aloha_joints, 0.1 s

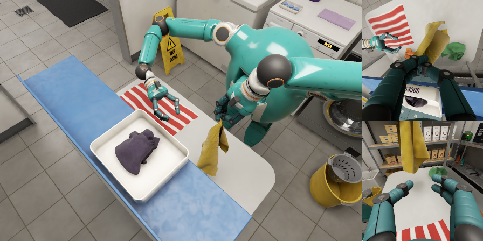R joints 48 80 -39 107 158 -41 6, 474 -154 1036, 20 96 -22, 98 -20 1, 37, tips 0 -28 145, 12 26 146, -12 26 147. L joints 154 58 -112 88 -37 74 123, 468 64 1238, 13 -30 -95, 29 92 -26, 0, tips 0 -6 142, 12 3 143, -12 -1 147. Torso joints 459. Base. Camera 845 239 1809, -41 -37 -83, -70 72 2
[2.689, 1.020, -1.959, 1.528, -0.640, 1.293, 2.148, 0.00, 0.000, -0.006, 0.142, 0.012, 0.003, 0.143, -0.012, -0.001, 0.147, 0.840, 1.394, -0.686, 1.875, 2.761, -0.717, 0.111, 0.29, 0.000, -0.028, 0.145, 0.012, 0.026, 0.146, -0.012, 0.026, 0.147, 0.459, 0.000, 0.000, 0.000]

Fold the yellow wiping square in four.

[2.699, 1.002, -1.982, 1.508, -0.623, 1.302, 2.239, 0.00, 0.000, -0.028, 0.125, 0.012, 0.020, 0.133, -0.012, 0.023, 0.131, 0.841, 1.394, -0.687, 1.874, 2.761, -0.718, 0.112, 0.29, 0.000, -0.028, 0.145, 0.012, 0.026, 0.146, -0.012, 0.027, 0.146, 0.460, 0.000, 0.000, 0.000]
